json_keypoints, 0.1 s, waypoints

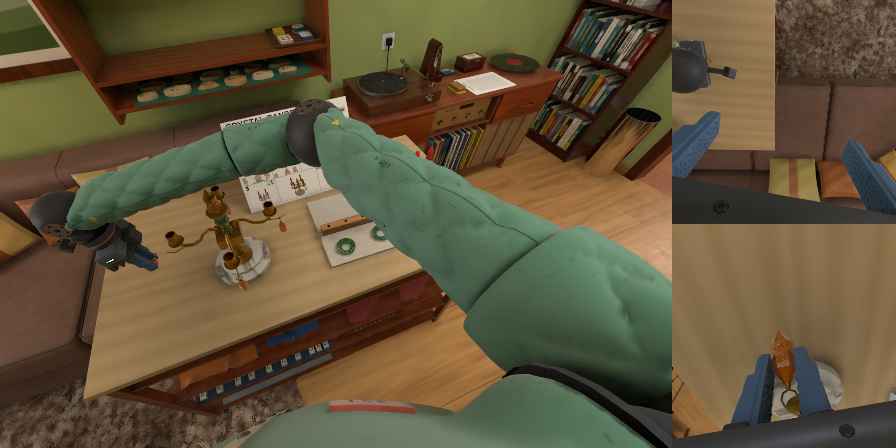R 566 356 135, 5 -22 -97, 97 24 0, 19. L 538 599 557, 0 0 -100, 0 100 0, 110. Base. Head -9 50. Camera 137 -60 708, 63 -8 -77, -16 -99 -3
{"right": {"points": [559.4, 382.6, 252.2, 546.6, 351.7, 135.3, 584.8, 361.2, 135.3]}, "left": {"points": [538.1, 598.6, 677.0, 537.7, 663.6, 557.0, 538.2, 533.6, 556.9]}, "base": [0.0, 0.0, 0.000], "head": [-0.163, 0.875]}

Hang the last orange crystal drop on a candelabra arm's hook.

{"right": {"points": [559.1, 383.7, 259.9, 556.6, 353.8, 143.3, 576.1, 358.8, 143.3]}, "left": {"points": [537.9, 598.7, 677.7, 536.7, 664.2, 558.0, 537.6, 534.2, 557.4]}, "base": [-0.1, -0.2, -0.001], "head": [-0.156, 0.874]}
